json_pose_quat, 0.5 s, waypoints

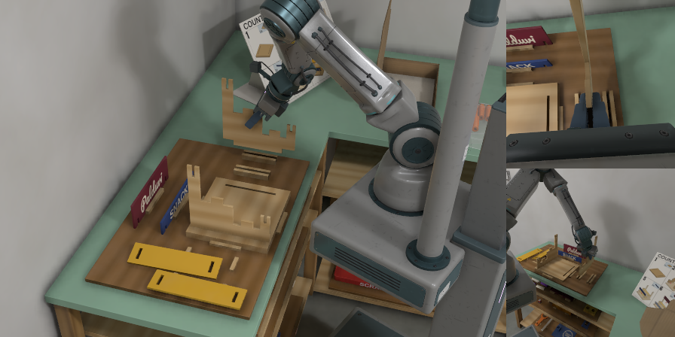R 542 -33 163, 51 21 -83, 38 -92 0, 6. Base. Camera -426 1151 1170, 50 -62 -61, -77 -63 1
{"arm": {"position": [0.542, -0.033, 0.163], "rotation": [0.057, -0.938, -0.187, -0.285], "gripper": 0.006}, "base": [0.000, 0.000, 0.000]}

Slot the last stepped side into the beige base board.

{"arm": {"position": [0.493, 0.056, 0.151], "rotation": [0.057, -0.938, -0.188, -0.284], "gripper": 0.000}}
